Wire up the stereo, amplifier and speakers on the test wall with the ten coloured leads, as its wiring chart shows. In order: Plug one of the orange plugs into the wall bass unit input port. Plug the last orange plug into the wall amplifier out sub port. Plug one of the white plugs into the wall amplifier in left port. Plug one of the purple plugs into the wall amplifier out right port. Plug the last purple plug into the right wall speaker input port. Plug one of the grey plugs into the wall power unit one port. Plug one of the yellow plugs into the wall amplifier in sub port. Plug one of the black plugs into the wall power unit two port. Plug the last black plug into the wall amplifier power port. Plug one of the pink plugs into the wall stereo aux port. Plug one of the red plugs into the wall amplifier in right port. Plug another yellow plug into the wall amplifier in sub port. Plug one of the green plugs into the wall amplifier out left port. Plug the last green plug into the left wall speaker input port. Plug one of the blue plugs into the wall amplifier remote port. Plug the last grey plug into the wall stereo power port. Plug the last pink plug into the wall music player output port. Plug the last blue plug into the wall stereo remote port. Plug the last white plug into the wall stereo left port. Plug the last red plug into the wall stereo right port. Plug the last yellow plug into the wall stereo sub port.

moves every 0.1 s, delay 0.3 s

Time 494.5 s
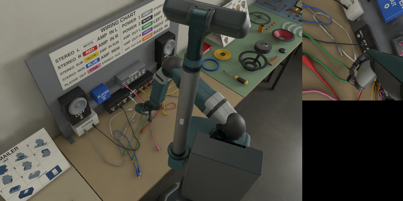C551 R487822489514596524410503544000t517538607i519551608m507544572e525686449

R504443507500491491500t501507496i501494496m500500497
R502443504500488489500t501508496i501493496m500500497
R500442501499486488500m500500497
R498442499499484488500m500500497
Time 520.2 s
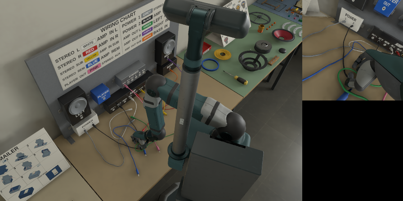C551 R479835437481597483433500574008t518530606i518563608m506543575e507697430

Ri501495500
Ri500495500
Ri500495500
Ri501495500
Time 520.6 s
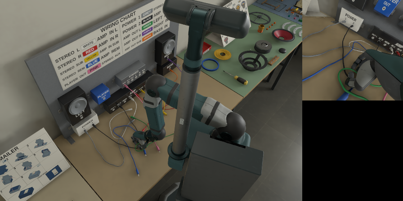C551 R479835437481597483433500574004t518531606i519557608m506543575e507697430

Ri501495499
Ri501495499
R501501500t500501500i500499499m500500499
Rt500505499i500497498m500500497
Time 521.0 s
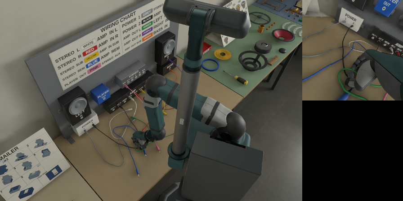C551 R479835437481597483433500574002t518530606i519552608m506543574e507697430

Rt500503501i500499499m500501500
R500500500t500504501m500500501
R499495499t500500501
R497488498500499500500t500502499i501497498m500500499
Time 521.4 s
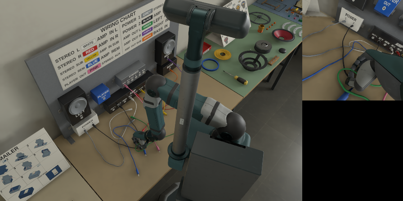C551 R479835437481597482433500574000t518533605i520548606m506543573e507697430

R496480497t500505498i501494497m500500497
R495472496499499499500t500506497i501493496
R494464495499498498500m500500497
R493457494498498497500t500507497m500500497
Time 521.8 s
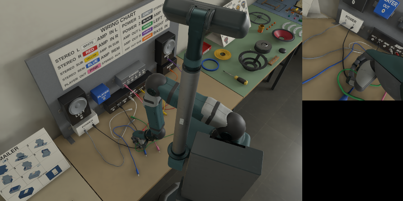C551 R478831436481597482432500573000t518534606i520549607m506543573e507695429

R492450494498498496500m500500497
R492445493497498496500m500500497
R493443493497499495500m500500497
R494443495497499495500m500500497
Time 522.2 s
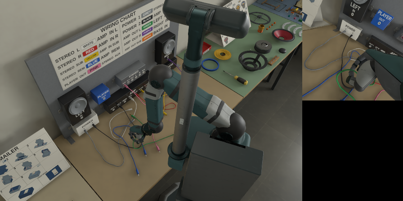C551 R476815434485597480430504572000t518535606i520548607m506543569e510679425

R497442498496500494500m500500497
R500441499496501493500m500500497
R501442501495502492500m500501498
R501442502495502492500
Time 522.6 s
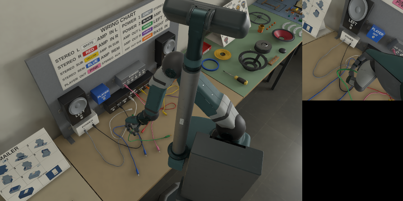C551 R473790432492597476430511570000t518535606i520548607m506544566e523655416

R501441502495502492500m500501499
R503442503495502492500
R504442504495503492500
R506444506495504492500
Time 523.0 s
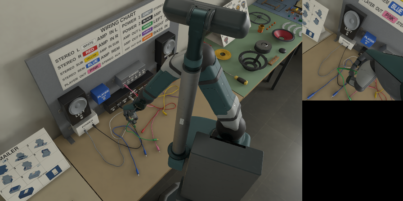C551 R474764432501595470434523571000t518535606i520548607m506544563e541639408

R517454514496506492500
R530466524496510493500
R540481532497513495500
R546494536497515496500
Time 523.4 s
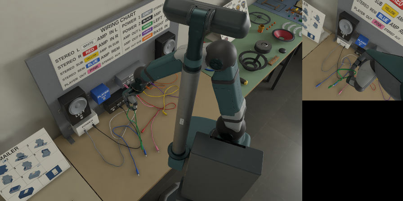C551 R477740434510592463441535573000t518535606i520548607m506545563e556632402

R548501538497516497500
R549502539498517497500
R550502539498517498500
R551502539498517498500
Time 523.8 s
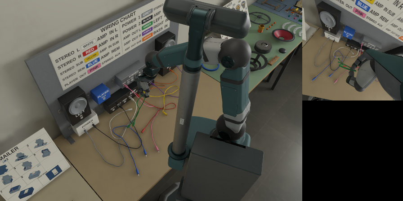C551 R495733447507590457460542581000t518535606i520548607m506545563e565629400

R551503539497518498500
R551503540497518498500
R551502539497517498500
R552502538497517498500
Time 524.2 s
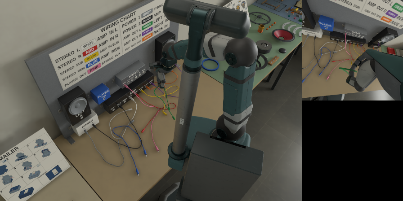C551 R515734462498588453483546587000t518535606i520548607m506545563e570629401

R552502538498517499500
R552503538498517499500
R552502538497516499500
R551502538497515499500
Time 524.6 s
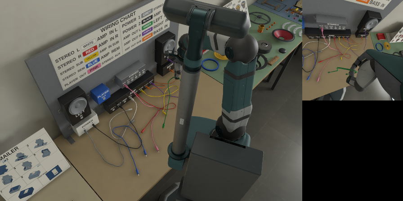C551 R535734478488586451508550586000t518535606i520548607m506545563e572629407

R551503537497515500500
R551503536498514500500
R549502536498513500500
R548502535497512500500
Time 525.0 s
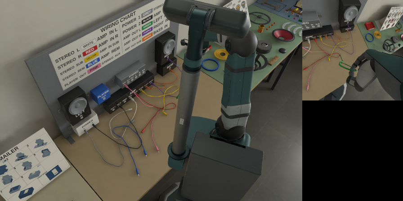C551 R556735493477584451528554579000t517535606i520548607m506545563e575632417

R544503533498511500500
R540503529498509500500
R535502525498508500500
R530502522499507500500
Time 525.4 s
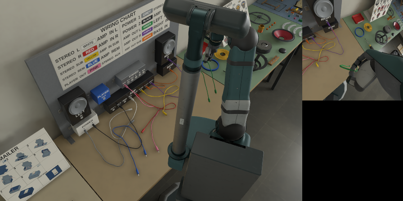C551 R576735508468582452543557570000t517535606i520548607m506545563e581637429

R525502518499505500500
R520501514499504500500
R515501511500503500500
R511500508500502500500
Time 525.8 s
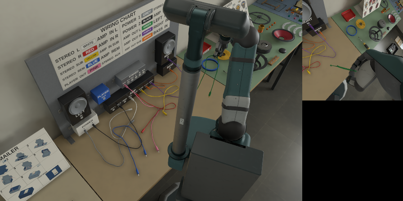C551 R590736519462580454550560563000t517535606i520548607m506545563e587644439

R506500504
R502500502
hold
hold
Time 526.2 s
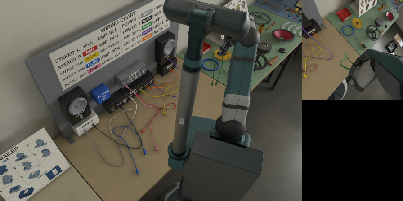C551 R596736523460580455553560560000t517535606i520548607m506545563e590648444

hold
R498508497
R496517495
R495524494
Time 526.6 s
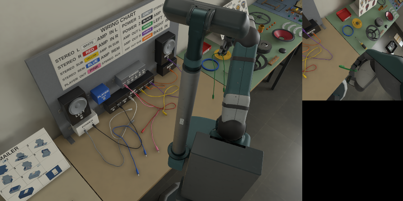C551 R597736524460580455553560560000t517535606i520548607m506545563e590648445

R494530492
R492536489501501500500
R489540486
R484538480504502499500
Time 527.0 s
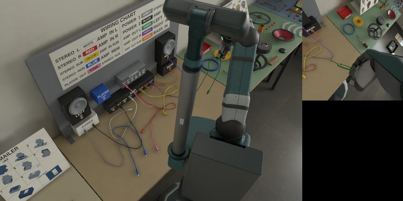C551 R595744521460580455553560560000t517535606i520548607m506545563e590649445

R480533474508504499500
R476528469510504499500
R475527467511504500500
R475529469512504500500
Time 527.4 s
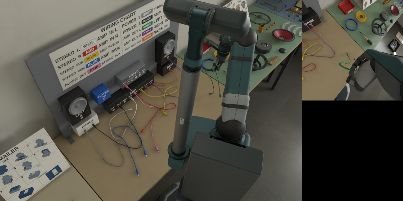C551 R589761514460582459554557561000t517535606i520548607m506545563e588649446

R475531470514504501500
R475532472515503502500
R475533474516503503500
R475535476516502504500
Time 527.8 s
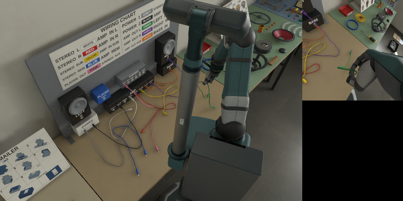C551 R578774501458587476558546567000t517535606i520548607m506545563e584644440

R475536478516501504500
R474537478516499505500
R475537476517498505500
R476537475517497505500
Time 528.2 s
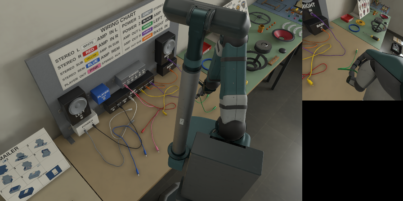C551 R567789491453588499559532574000t517535606i520548607m506545563e579648445

R478538475516496506500
R479538473515495506500
R480536471513495506500
R482533471511494505500
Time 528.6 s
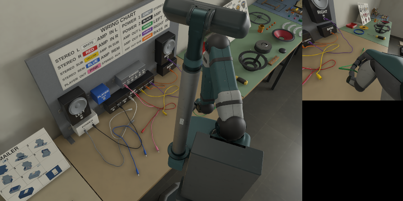C551 R556805481447583518554517583000t517535606i520548607m506545563e570668462

R484530473509493504500
R486526476506493503500
R488522479504494502500
R491520484504495502500
